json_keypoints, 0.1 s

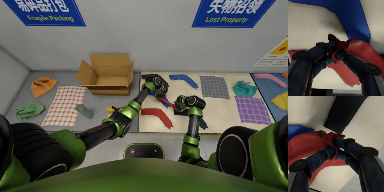R 429 -264 917, 0 0 -100, -83 -56 0, 0, tips 0 -9 145, 12 4 147, -12 5 146. L 527 -126 916, 0 0 -100, -5 -100 0, 0, tips 0 7 146, 12 -6 147, -12 -6 147. Base. Head 0 62. Camera 97 2 1747, 47 0 -88, 0 -100 0
{"right": {"points": [428.6, -263.6, 1036.6, 437.0, -258.4, 916.6, 420.4, -269.6, 916.6], "thumb": [0.0, -9.0, 145.4], "index": [11.5, 4.3, 147.1], "middle": [-11.5, 4.6, 146.5]}, "left": {"points": [526.2, -126.5, 1036.1, 526.0, -136.0, 916.0, 527.0, -116.0, 916.1], "thumb": [0.0, 7.3, 145.9], "index": [11.5, -5.6, 146.9], "middle": [-11.5, -5.5, 146.7]}, "base": [0.0, 0.0, 0.000], "head": [0.000, 1.084]}

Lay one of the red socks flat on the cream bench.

{"right": {"points": [428.7, -262.9, 1036.8, 437.0, -257.5, 916.8, 420.5, -268.7, 916.8], "thumb": [0.0, 2.8, 140.0], "index": [11.5, -6.3, 142.4], "middle": [-11.5, -3.7, 142.4]}, "left": {"points": [526.2, -125.5, 1036.2, 526.0, -135.4, 916.1, 527.0, -114.9, 916.2], "thumb": [0.0, -5.6, 140.1], "index": [11.5, 3.9, 142.4], "middle": [-11.5, 3.8, 142.4]}, "base": [-15.4, 31.6, 0.000], "head": [0.003, 1.083]}
